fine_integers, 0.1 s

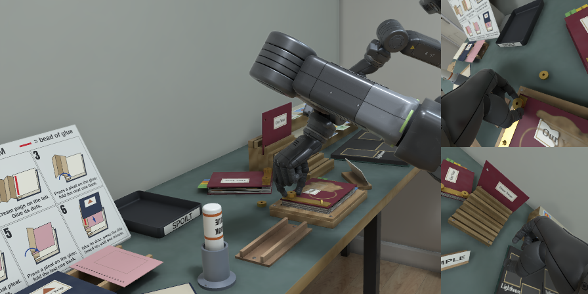R 455 -327 193, 0 0 -100, 100 0 0, 20, tips 15 22 124, 15 71 125, 6 43 74, -10 40 66, -22 39 60. L 457 53 60, 0 -1 -100, -65 -76 0, 9, tips 15 -30 124, 16 -62 125, 6 -45 62, -11 -43 56, -22 -42 51. Base. Camera -94 1082 495, 57 -78 -26, -82 -57 -6
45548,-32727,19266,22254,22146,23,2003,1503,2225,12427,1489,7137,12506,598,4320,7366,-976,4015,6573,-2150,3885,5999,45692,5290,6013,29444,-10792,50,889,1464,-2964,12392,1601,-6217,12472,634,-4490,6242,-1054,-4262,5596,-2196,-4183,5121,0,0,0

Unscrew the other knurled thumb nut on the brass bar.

45525,-32749,19274,22251,22147,37,1993,1522,2216,12431,1466,7063,12500,578,4362,7381,-981,4066,6555,-2132,3883,6011,45657,5238,6003,30939,-5528,-63,0,1736,-4939,11700,1875,-4318,11769,626,-4465,6316,-1076,-4288,5567,-2138,-4154,5154,2,3,1
